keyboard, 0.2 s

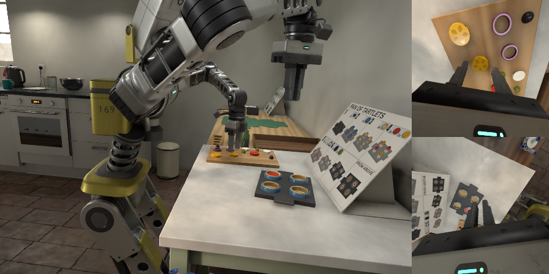R 207 49 623, 0 100 0, -90 0 -44, 12. L 134 312 1052, 0 100 0, 51 0 86, 54. Base. Camera 362, 1 25 97, 100 -5 0

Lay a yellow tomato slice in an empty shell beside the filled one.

L> a1 f10
